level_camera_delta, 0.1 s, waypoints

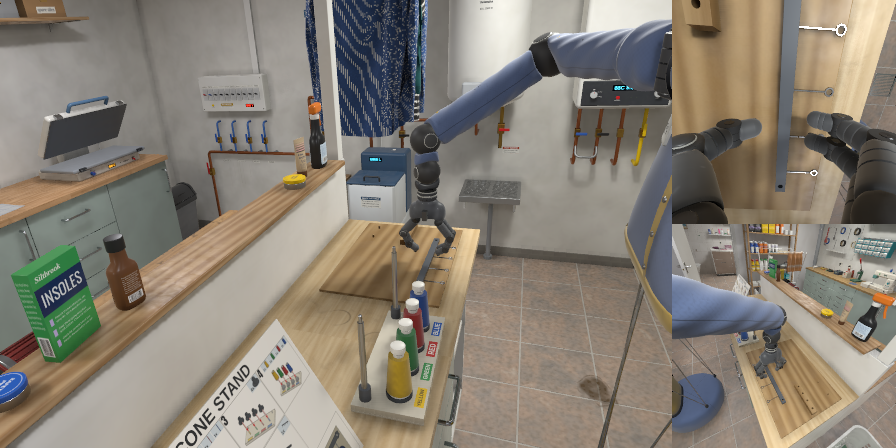R 244 685 1341, 1 100 0, 93 -1 -36, 53, tips 0 -39 163, 15 37 165, -15 37 164. Base. Camera 1600, -3 39 92, 100 7 0

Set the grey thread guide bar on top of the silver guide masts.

R501512500500499500492t500505495i500496495m500496495 B500500499
